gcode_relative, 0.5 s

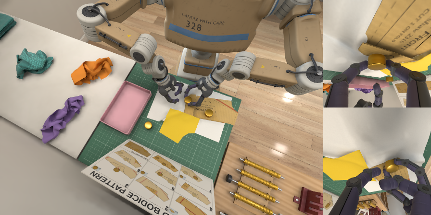R 398 -71 843, 10 41 -90, -90 43 10, 0, tips 0 0 146, 0 11 108. L 371 -19 805, 33 -52 -79, 84 54 0, 28, tips 0 22 145, 0 -22 146. Base. Camera 682 -25 1522, -31 -15 -94, -25 97 -7

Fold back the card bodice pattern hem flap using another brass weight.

T1 G91 G1 X3.8 Y-15.7 Z17.4
T2 G91 G1 X10.4 Y-0.5 Z-4.3 A0.0 B0.0 C0.0 S13.5
